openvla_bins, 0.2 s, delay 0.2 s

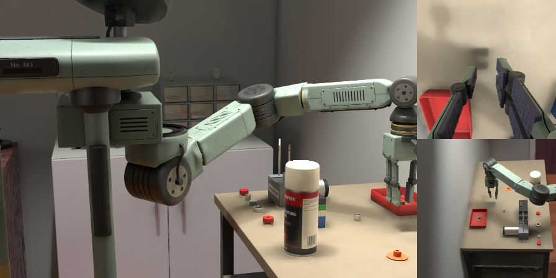R 453 132 1358, 1 98 21, -98 6 -20, 28. Base. Camera 486, -1 -98 -20

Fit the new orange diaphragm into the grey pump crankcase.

116 135 96 128 128 128 60 128 128 128
